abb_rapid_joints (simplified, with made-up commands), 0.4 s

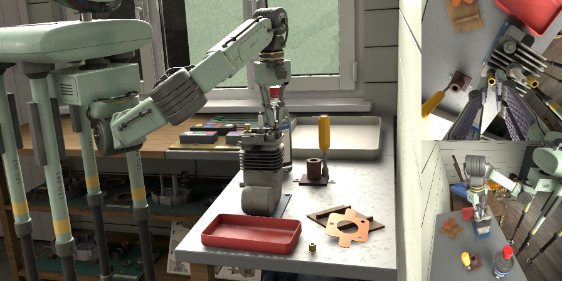R joints 19 109 -64 105 117 -109 -47, 557 260 235, 0 0 -100, -61 -79 0, 12. Torso joints 615. Base. Camera 1313 -813 536, -65 71 -26, 75 66 -8
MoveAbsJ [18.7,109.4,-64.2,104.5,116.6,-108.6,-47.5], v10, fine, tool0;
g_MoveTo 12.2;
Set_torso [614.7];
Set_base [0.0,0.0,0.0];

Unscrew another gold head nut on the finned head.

MoveAbsJ [18.8,108.8,-63.3,104.8,116.2,-109.3,-100.0], v10, fine, tool0;
g_MoveTo 0.3;
Set_base [-0.1,0.0,0.0];
